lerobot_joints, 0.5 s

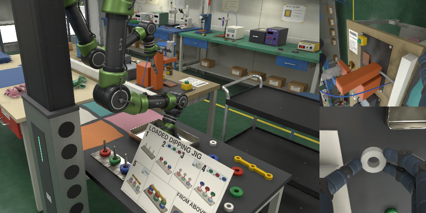R joints 0 -16 94 -6 -112 -5, 297 -241 96, 10 -5 -99, 99 9 10, 27, tips 0 -23 145, 12 22 146, -12 21 146. L joints -3 14 101 0 -107 3, 656 200 357, 74 0 -67, -67 -1 -74, 126, tips 0 75 145, 12 -74 147, -12 -74 147. Torso joints 841. Base. Camera -507 -1023 814, 63 67 -41, 73 -68 2
{"right_j1.pos": 0.3, "right_j2.pos": -15.7, "right_j3.pos": 94.0, "right_j4.pos": -6.4, "right_j5.pos": -112.1, "right_j6.pos": -4.8, "right_grip.pos": 22, "right_thumb_x.pos": 0.0, "right_thumb_y.pos": -22.8, "right_thumb_z.pos": 144.7, "right_index_x.pos": 11.5, "right_index_y.pos": 22.3, "right_index_z.pos": 146.2, "right_middle_x.pos": -11.5, "right_middle_y.pos": 20.8, "right_middle_z.pos": 146.4, "left_j1.pos": -2.5, "left_j2.pos": 14.3, "left_j3.pos": 100.8, "left_j4.pos": -0.2, "left_j5.pos": -106.9, "left_j6.pos": 2.7, "left_grip.pos": 100, "left_thumb_x.pos": 0.0, "left_thumb_y.pos": 75.2, "left_thumb_z.pos": 145.4, "left_index_x.pos": 11.5, "left_index_y.pos": -74.1, "left_index_z.pos": 146.5, "left_middle_x.pos": -11.5, "left_middle_y.pos": -74.1, "left_middle_z.pos": 146.5, "t1.pos": 840.9, "forward.pos": 0.0, "left.pos": 0.0, "turn_left.pos": 0.0}

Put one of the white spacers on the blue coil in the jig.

{"right_j1.pos": -23.7, "right_j2.pos": -23.0, "right_j3.pos": 101.2, "right_j4.pos": 8.5, "right_j5.pos": -111.9, "right_j6.pos": 21.1, "right_grip.pos": 10, "right_thumb_x.pos": 0.0, "right_thumb_y.pos": -12.2, "right_thumb_z.pos": 141.5, "right_index_x.pos": 11.5, "right_index_y.pos": 14.8, "right_index_z.pos": 144.3, "right_middle_x.pos": -11.5, "right_middle_y.pos": 11.9, "right_middle_z.pos": 143.6, "left_j1.pos": -2.5, "left_j2.pos": 14.3, "left_j3.pos": 100.8, "left_j4.pos": -0.2, "left_j5.pos": -106.9, "left_j6.pos": 2.7, "left_grip.pos": 100, "left_thumb_x.pos": 0.0, "left_thumb_y.pos": 75.2, "left_thumb_z.pos": 145.4, "left_index_x.pos": 11.5, "left_index_y.pos": -74.1, "left_index_z.pos": 146.5, "left_middle_x.pos": -11.5, "left_middle_y.pos": -74.1, "left_middle_z.pos": 146.5, "t1.pos": 840.9, "forward.pos": 0.1, "left.pos": 0.0, "turn_left.pos": 0.0}
